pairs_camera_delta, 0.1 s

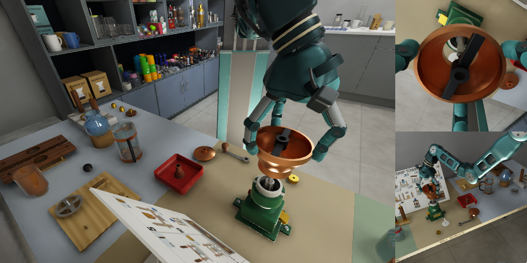R 151 15 332, 3 83 56, -76 -35 55, 98, tips 0 -59 153, 49 28 152, -48 28 152. Base. Camera 447, -3 -82 -56

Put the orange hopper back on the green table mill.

position x=+1 y=+34 z=+23 rotation rx=-0.1 ry=+0.0 rz=+0.0 grip=-15 thumb thumb_x=+0 thumb_y=+15 thumb_z=-1 index index_x=-22 index_y=-11 index_z=-3 middle middle_x=+22 middle_y=-11 middle_z=-3 | base forward=+0 left=+0 turn_left=+0.0
